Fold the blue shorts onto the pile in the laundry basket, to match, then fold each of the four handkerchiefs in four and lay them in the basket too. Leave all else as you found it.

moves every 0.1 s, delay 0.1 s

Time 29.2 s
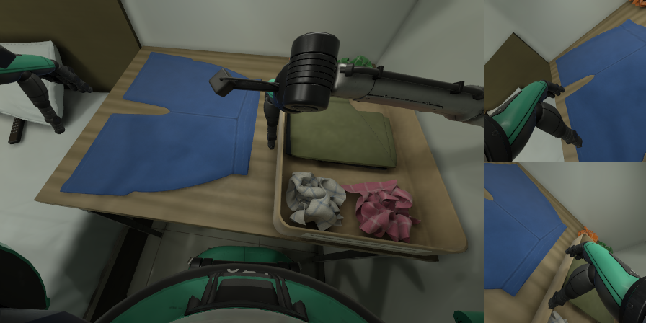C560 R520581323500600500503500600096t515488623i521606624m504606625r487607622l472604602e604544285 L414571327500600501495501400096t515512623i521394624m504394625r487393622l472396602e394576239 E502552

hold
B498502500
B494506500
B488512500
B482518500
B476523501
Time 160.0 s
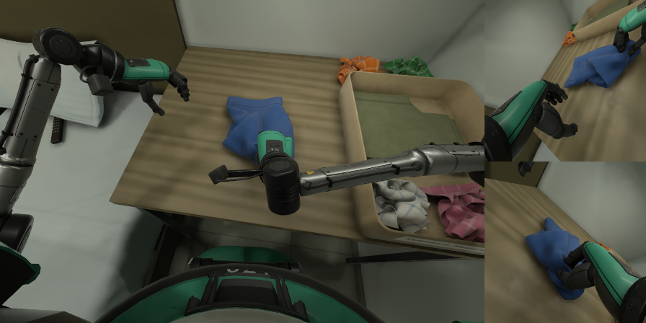C560 R517605315501597526505474597001t519542623i520560626m504557625r487551622l473552610e601553284 L461586344513599507420514442057t515489625i521417625m504417626r488416622l473418611e403578260 E502552

R500500500500498500500 L529505486503516497500r500501500l499493498
R500500500500498500500 L528506486503516497500l499497498
R500500500500498500500 L529507485502514497500l499497498
L529509488501509498500l499498498
L529513490l499497498
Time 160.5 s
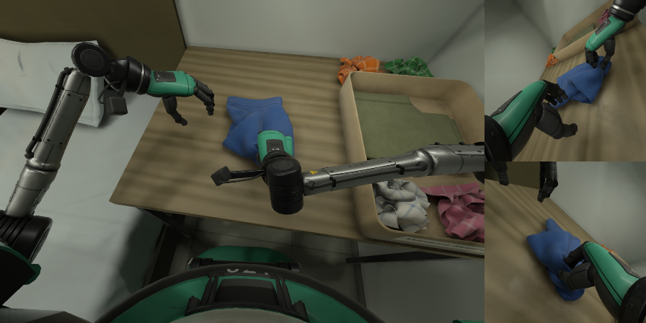C560 R517605316501597526501474597001t519542623i520560626m504557625r487551622l473552610e602552283 L476589336519598507408521466057t515489625i521417625m504417626r488417622l473418611e407581260 E502552

L529515491
L530515491
L529515491e515511497
L527515491
L518517494
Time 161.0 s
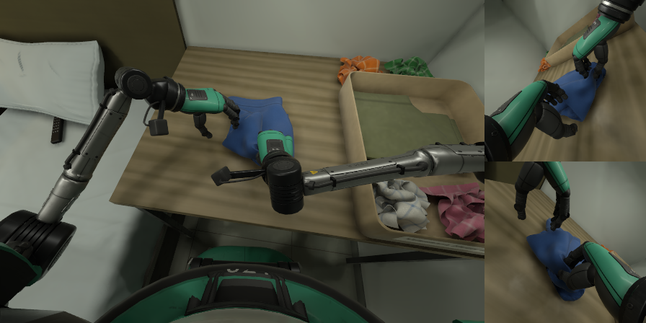C560 R517605316501597526501474597001t519542623i520560626m504557625r487551622l473552610e602552283 L492598332520598507408521467057t515489625i521417625m504417626r488417622l472415609e414586260 E502552

L507519498
L501521499
L500519500
L500514500
L500509500
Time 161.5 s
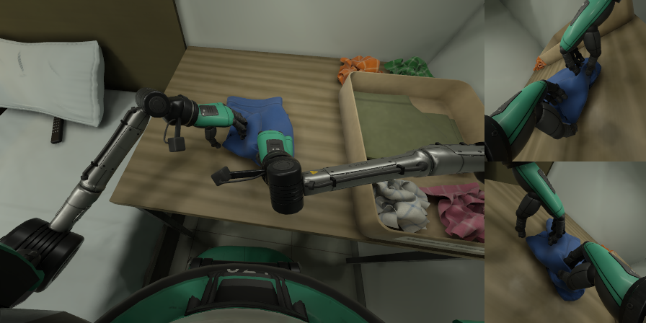C560 R517605316501597526501474597001t519542623i520560626m504557625r487551622l473552610e602552283 L495607331520598507408521467057t515489625i521417625m504417626r488417622l472415609e417589257 E502552

L500507500
L500506500
L500506500m500501499
L500506500
L500505499i500501500
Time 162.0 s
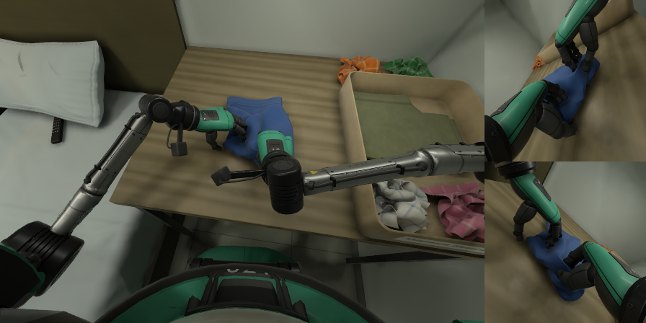C560 R517605316501597526501474597001t519542623i520560626m504556625r487551622l473552610e602552283 L495611331520598507408521467057t515489625i521417625m504417625r488417622l472415609e417589255 E502552

hold
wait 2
Lt500498500i500501500r500504500l500505500
Lt501493500i500504500m500502501r500506500l500506500
Lt501485498i500508499m500504500
L501503501t502475496i500513499m500507500r500503500l500503500
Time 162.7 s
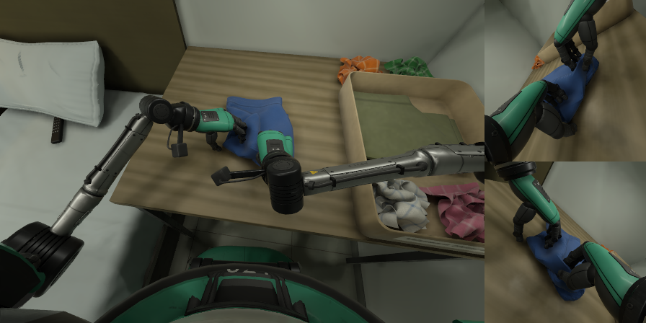C560 R517605316501597526501474597001t519542623i520560626m504556625r487551622l473552610e602552283 L495611331520598507408521467052t515486624i521420625m504418625r488421622l472420609e417589255 E502552

Lt500503500i500499500m500502500r500498500l500498500
hold
Li500492501
Lm500499501r500498500
Li500496500
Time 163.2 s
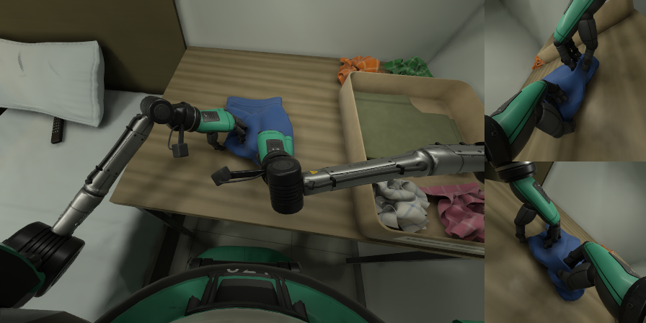C560 R517605316501597526501474597001t519542623i520560626m504556625r487551622l473552610e602552283 L496612331520598507408521467047t516483624i521421626m504420625r488421622l472419609e417589255 E502552

Lt499504501
Lt499502501i500501500m500502500r500501500l500501500
hold
L500502500t499500500i501500500m500501500r500504500l500504500
Lt500494499i500502500m500502500r500506500l500505500
Lt500487498i500506499m500504499l500505500
L501502500t501478495i500511498m500507498
Lt502479495i500512498m500507499r500503500l500503500
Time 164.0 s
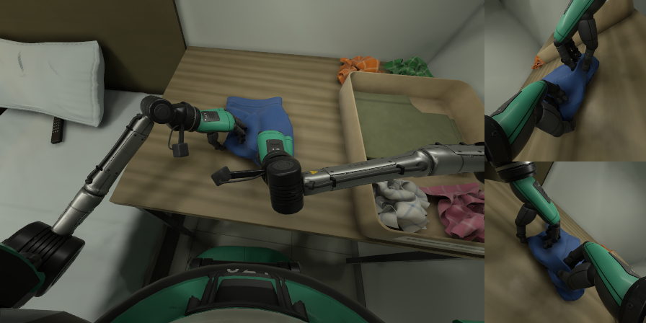C560 R517605316501597526501474597001t519542623i520560626m504556625r487551622l473552610e602552283 L496612331520598507408521467039t515478624i521423625m504423625r488426622l472424609e417589255 E502552

L500501500t501493499i500506500r500504500l500504500
Lt500503501i500501500r500504500l500504500
L500501500t499509503i500499501m500500501r500501500l500502500
Lt499512503i500497501m500499501r500498500l500498500
Lt499513502i500496501m500498501r500496500l500496500
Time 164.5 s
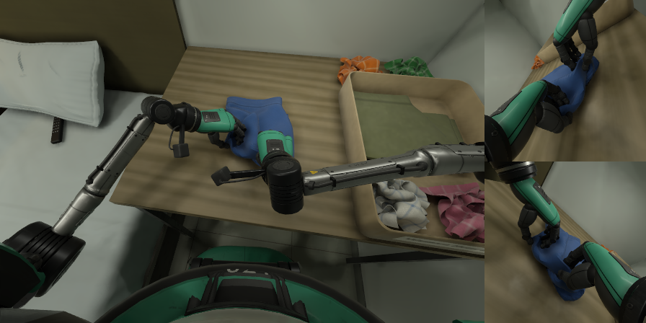C560 R517605316501597526501474597001t519542623i520560626m504556625r487551622l473552610e602552283 L496612331520598507408521467021t516466622i521431624m504429624r488431622l472429609e417590255 E502552

hold
Li500497500
Lt500502500i500499500m499501500r500501500l501501500
hold
Lt500499501i500501501m499503500r500503500l500503500
L501501501t500497500i500501500m500501500r500505500l500505500
L501502501t501489498i500505499m500503499
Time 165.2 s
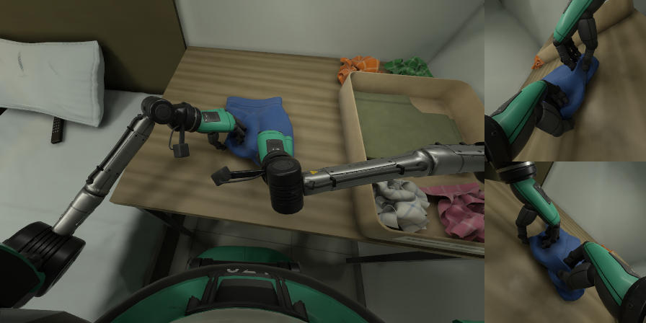C560 R517605316501597526501474597001t519542623i520560626m504556625r487551622l473552610e602552283 L496612331520598507408521467033t515477624i521429625m504428625r488429622l473426609e417590255 E502552

Lt501480495i500510498m500506499r500504500l500504500
Lt501490498i500505499m500503499l500503500
Lt500494499i500505499m500503500r500503500l500503500
Lt500498500i500504500m500503500r500503500l500504500
L500501500
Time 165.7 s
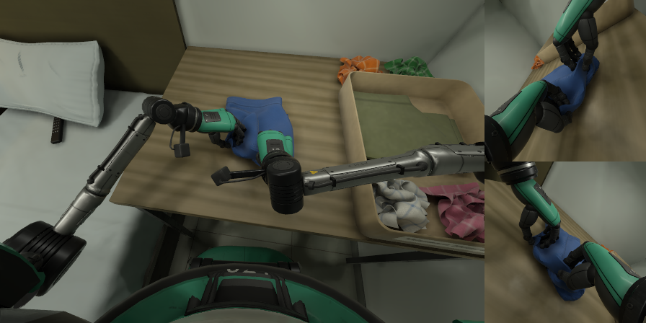C560 R517605316501597526501474597001t519542623i520560626m504556625r487551622l473552610e602552283 L496612331520598507408521467015t516463622i521435624m504432624r488434622l472432609e417590255 E502552

Lt500497499i500504499m500504499r500502500
L500502500t500495499i500505499m500504499r500503500l500502500
L500502500t500496499l500502500
Lt501494499i500506499m500504500
Lt502485494i500511497m500507498l500501500
Lt502480492i499513496m500508498r500501500l500501500
Lt503477489i499516494m500509497r500502500l500502500
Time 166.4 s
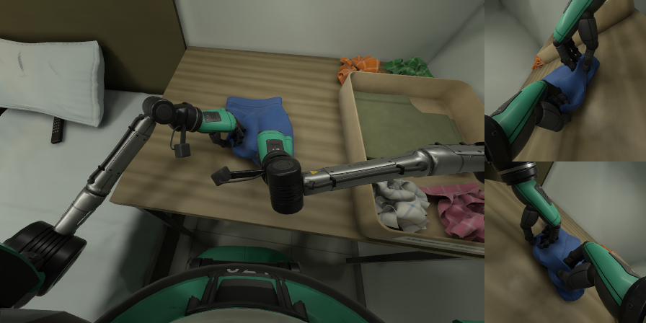C560 R517605316501597526501474597001t519542623i520560626m504556625r487551622l473552610e602552283 L496612331520598507408521467008t516460622i521438625m504436625r488439622l472437609e418590256 E502552

L500502500t503478489i499517494m500510497
Lt504477488i500518493m501511496r500502500l500502500
L499502500t504477488i500519493
L499502500t504477488r500502500l500502500
Lm500511496
Lt503477488i498520493
Lm500512496
